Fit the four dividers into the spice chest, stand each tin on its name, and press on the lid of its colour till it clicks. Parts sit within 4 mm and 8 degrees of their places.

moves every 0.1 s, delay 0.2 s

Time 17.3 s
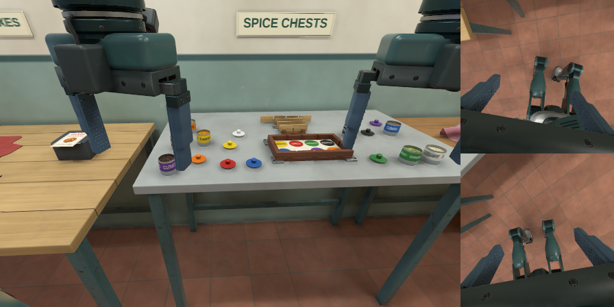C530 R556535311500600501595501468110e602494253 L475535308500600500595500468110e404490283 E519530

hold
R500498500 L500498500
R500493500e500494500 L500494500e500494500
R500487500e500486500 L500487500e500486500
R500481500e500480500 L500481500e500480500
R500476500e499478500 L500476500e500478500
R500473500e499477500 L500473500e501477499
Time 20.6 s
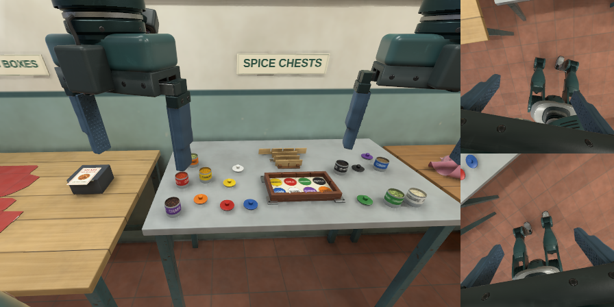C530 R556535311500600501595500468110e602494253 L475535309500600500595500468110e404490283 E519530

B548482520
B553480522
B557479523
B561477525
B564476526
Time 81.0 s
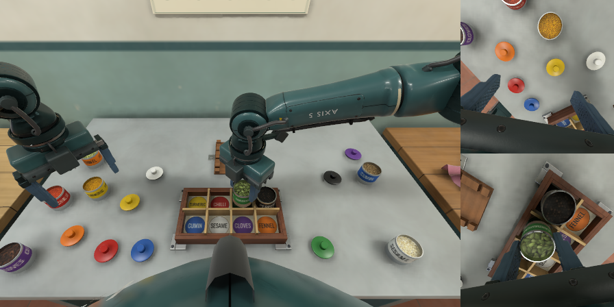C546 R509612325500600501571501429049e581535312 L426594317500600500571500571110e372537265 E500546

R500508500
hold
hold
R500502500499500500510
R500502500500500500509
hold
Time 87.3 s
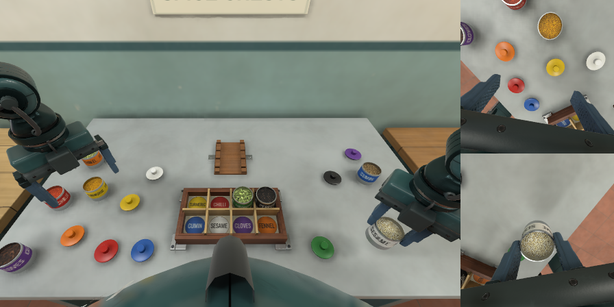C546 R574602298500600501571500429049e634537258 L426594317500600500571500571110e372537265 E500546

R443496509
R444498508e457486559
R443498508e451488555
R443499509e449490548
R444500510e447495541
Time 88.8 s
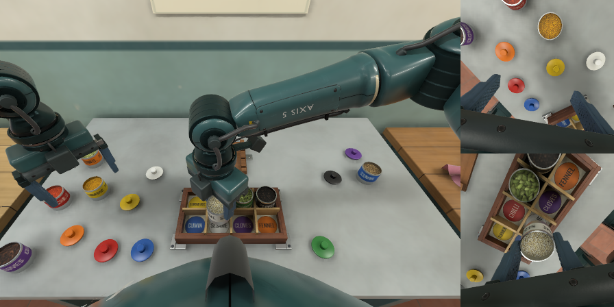C546 R495601310500600500571501429049e568528313 L426593317500600500571500571110e372537265 E500546

R500502500
R501510500
R500520500
R500527500
R500528500
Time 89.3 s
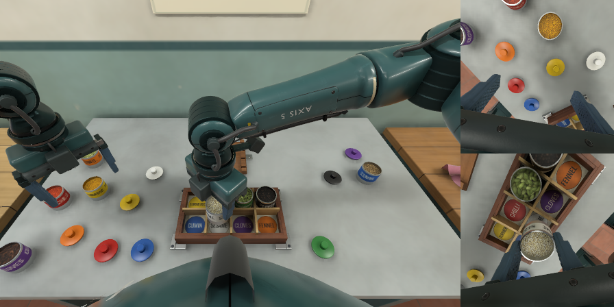C546 R495604310499600501571501429049e568531314 L426593317500600500571500571110e372537265 E500546

R500522500
R500515500
R500508500
hold
hold
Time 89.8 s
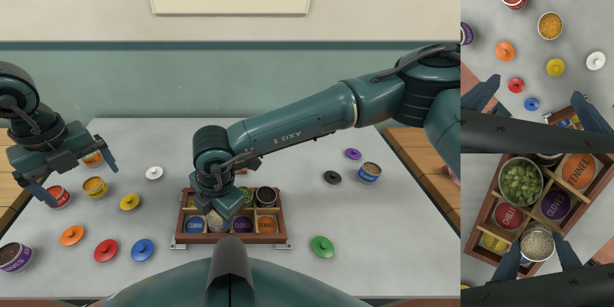C546 R495615310499600501571501429049e566537314 L426593317500600500571500571110e372537265 E500546

R500501500500501500510
R500501500500501500509
R500501500500500500500
hold
R500497500
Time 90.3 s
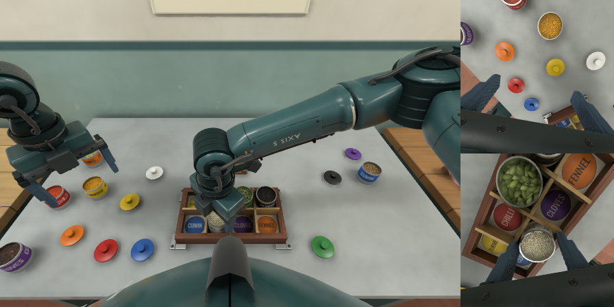C546 R495615310500600501570501429058e566537314 L426593317500600500571500571110e372537265 E500546

R500484500
R503472502
R520472508e523480495
R539478514500500500510
R552487518
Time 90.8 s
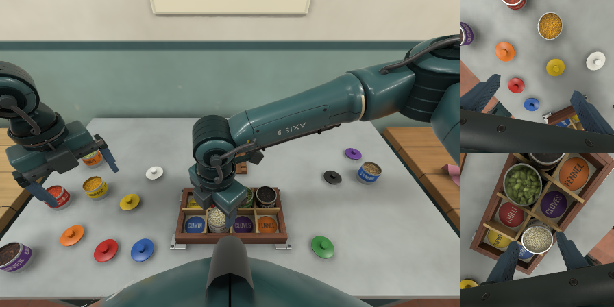C546 R498607311499600501570501429058e571531314 L426594317500600500571500571110e372537265 E500546

R553494518
R553497519
R553498519
R554499519
R554501519e538499474
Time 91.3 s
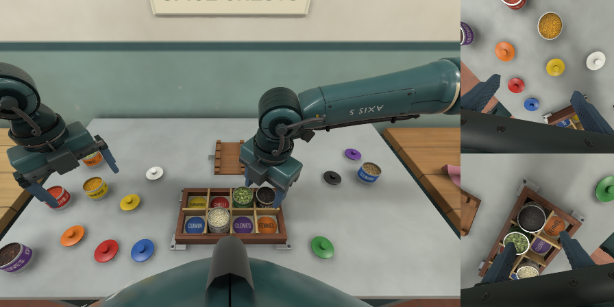C546 R526603321499600501570501429068e597530304 L426594317500600500571500571110e372537265 E500546

R554502520
R553501520
R553502519
R554503519
R554504520
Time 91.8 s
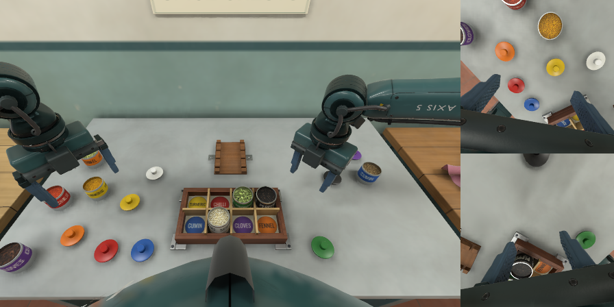C546 R554603331499600501571501429068e615531290 L426594317500600500571500571110e372537265 E500546

R553505520
R552505519e512503484
R553506519e510502486
R553507520500500500500e507503490
R551509519
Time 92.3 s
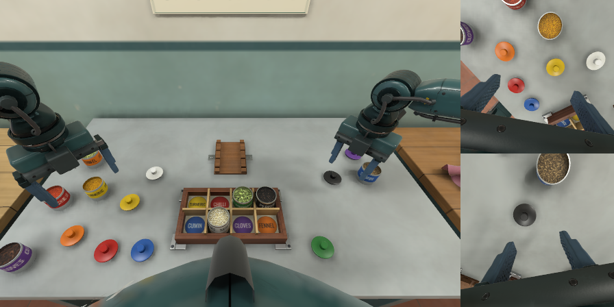C546 R583606341499600501570501429068e624534280 L426594317500600500571500571110e372537265 E500546

R544512516
R533513511
R519509507
hold
hold
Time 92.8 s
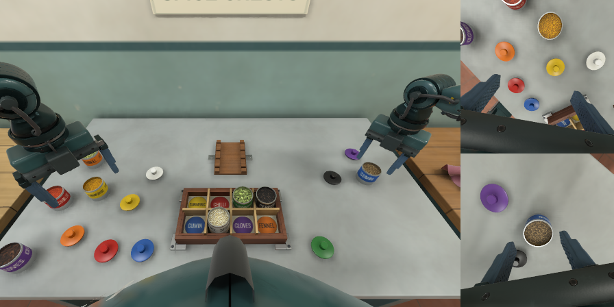C546 R603611348499600500570501429068e625537278 L426594317500600500571500571110e372537265 E500546

hold
hold
hold
R499508499
R499515498
R500518498
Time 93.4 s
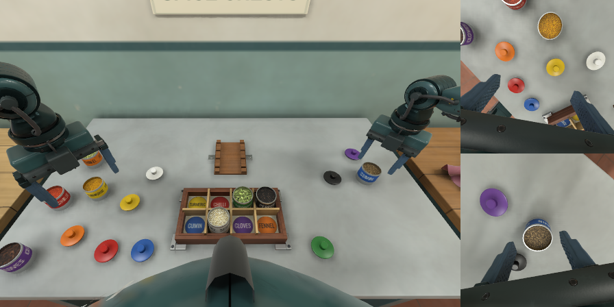C546 R603611348500600501570501429068e624537279 L426594317500600500571500571110e372537265 E500546

R500515499
R500510500
R500505500
hold
hold
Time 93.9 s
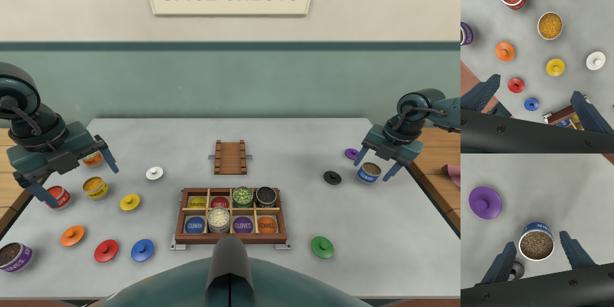C546 R603619348500600501570501429068e624540280 L426594317500600500571500571110e372537265 E500546

R500500500500500500460
R500500500500500500460
R500500500500500500460
R500500500500500500460
R500500500500500500490
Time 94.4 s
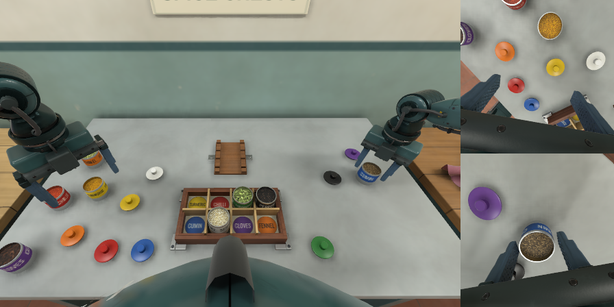C546 R603619348500600501571501429051e624540280 L426594317500600500571500571110e372537265 E500546

R500500500500500500490
R500500500500500500490
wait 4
R495487498
R487475496
R471472492
R457479487e498489502
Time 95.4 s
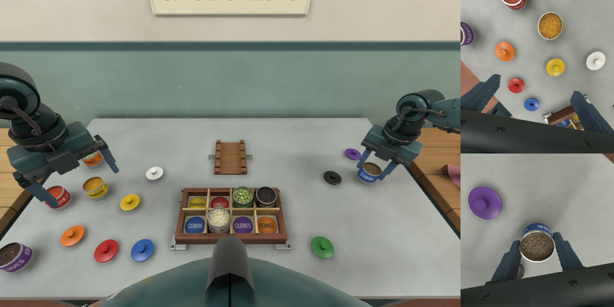C546 R601616347500600501571501429049e624538278 L426594317500600500571500571110e372537265 E500546

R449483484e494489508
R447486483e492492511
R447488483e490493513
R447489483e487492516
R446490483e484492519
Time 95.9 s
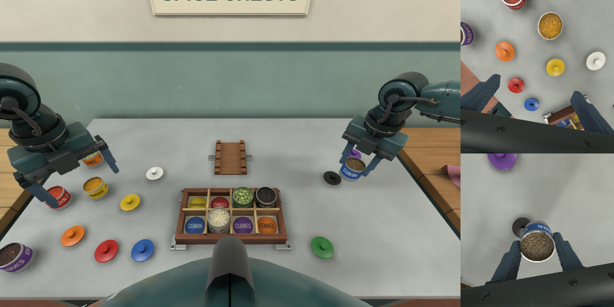C546 R577606340500600501570501429049e622534282 L426594317500600500571500571110e372537265 E500546

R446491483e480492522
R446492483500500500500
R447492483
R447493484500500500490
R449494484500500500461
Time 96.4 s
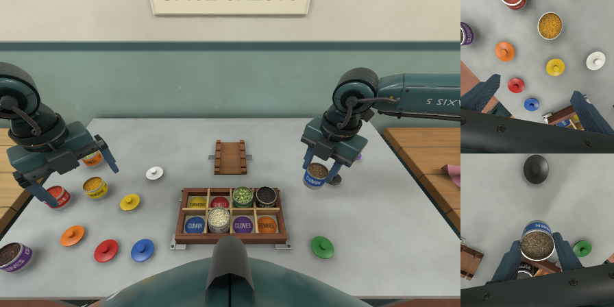C546 R549601331500600501570501429039e610529294 L426594317500600500571500571110e372537265 E500546

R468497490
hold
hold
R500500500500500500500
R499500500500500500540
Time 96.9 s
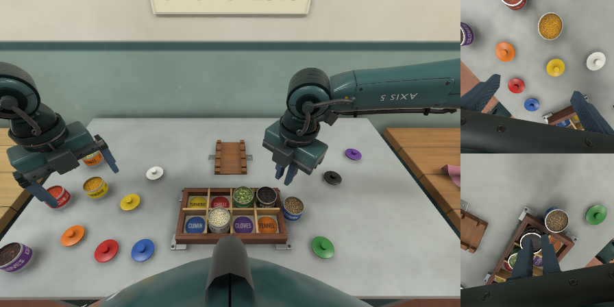C546 R532599326500600501570501429004e602528301 L426594317500600500571500571110e372537265 E500546

R502504498500506500540
R506509495500513500540
R509513492500519500540
R511516491500524500540
R512518490500526501540
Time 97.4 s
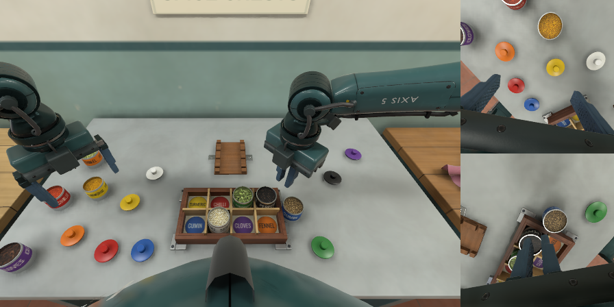C546 R534601325501600501561501421023e603529300 L426594317500600500571500571110e372537265 E500546

R512517490500526501532
R510516491500524500500
R508513493500520500500
R505508495500512500500
hold
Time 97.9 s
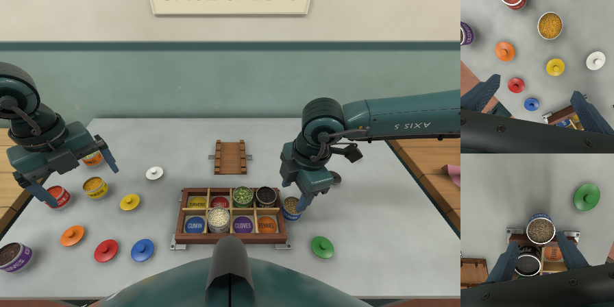C546 R539610320500600501521501402068e608534297 L426594317500600500571500571110e372537265 E500546

hold
hold
R500508500e497500502
R499516500
R499517501
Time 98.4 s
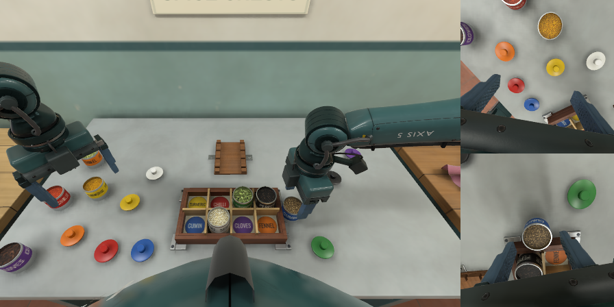C546 R540612319500600501514501401068e609534297 L426594317500600500571500571110e372537265 E500546

R500514501
R500510500
R500505500
hold
hold
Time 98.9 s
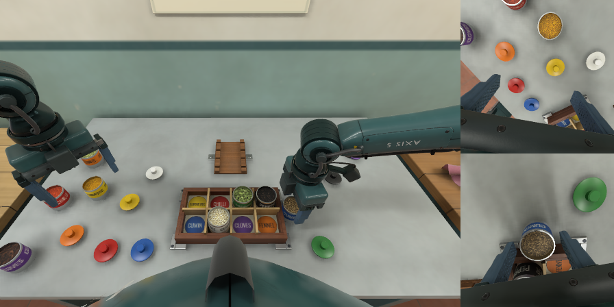C546 R540618319500600501514501401068e607537298 L426593317500600500571500571110e372537265 E500546

R500500499500500500460
R500500499500500500460
R500500500500500500460
R500500500500500500460
R500500500500500500460
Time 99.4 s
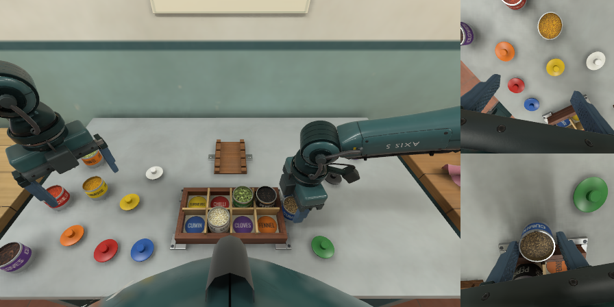C546 R540619319500600501514501401050e607537298 L426593317500600500571500571110e372537265 E500546

R500500500500500500490
R500500500500500500490
R500500500500500500490
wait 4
R500486500
R500470500
R499457501
R495451500500498500500
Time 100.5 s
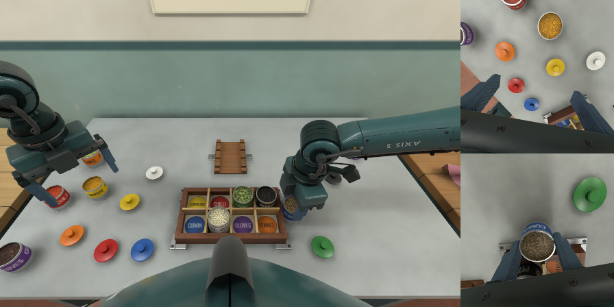C546 R540615319500600501514501401049e608534297 L426593317500600500571500571110e372537265 E500546

R482455497500494500500e490476504
R467465495500490500500e474478515
R456479494499486499500
R449489493500484500500
R448497492500484500500
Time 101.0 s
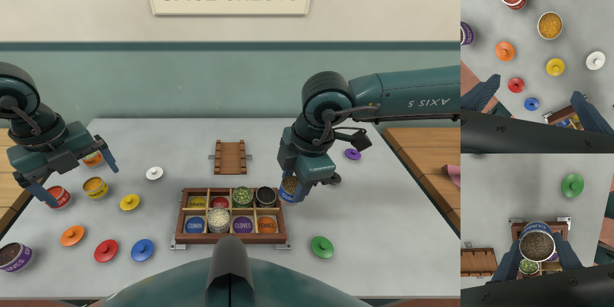C546 R530594318500600501524501403049e600524301 L426594317500600500571500571110e372537265 E500546

R448502491500484500500
R447506491500483501500
R448509492500484501500e450504514
R448511492500484501500
R450513492500485500500
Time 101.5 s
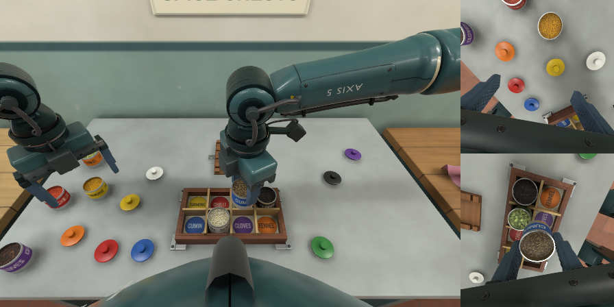C546 R503594313500600501552501415049e574525312 L426594317500600500571500571110e372537265 E500546

R458514494500487500500
R467514495501490501500
R482509498501494501500
hold
hold
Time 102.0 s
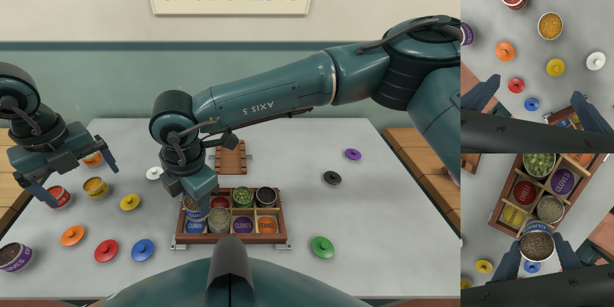C546 R481601310500600501570501429049e554530314 L426594317500600500571500571110e372537265 E500546

R501500500
R500502500
R499511499
R499521498
R499527499
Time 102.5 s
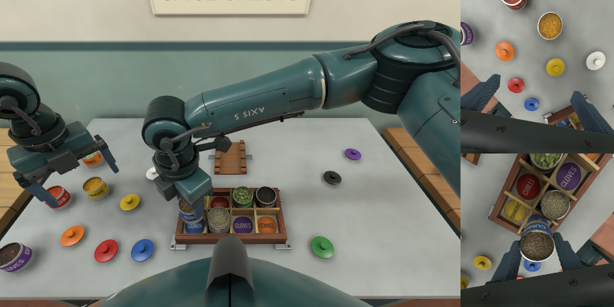C546 R480602310500600501571501429049e553531314 L426594317500600500571500571110e372537265 E500546

R500527500
R500522500
R500515500
R500508500
hold
